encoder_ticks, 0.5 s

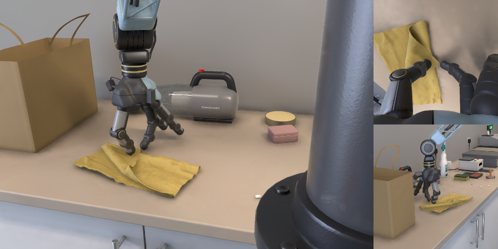R joints -66 69 -16 65 24 51 60, 498 720 25, -5 1 -100, 96 -27 -5, 20, tips 0 -23 176, 30 121 160, 0 21 178, -30 123 159. Torso joints 690. Camera -197 212 424, 82 43 -38, 46 -89 -3
1295,2829,1863,2787,2316,2624,2731,20,0,-23,176,30,121,160,0,21,178,-30,123,159,690

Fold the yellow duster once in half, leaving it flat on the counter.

1260,2823,1837,2808,2301,2595,2760,5,0,-14,176,30,125,157,0,14,178,-30,125,157,690
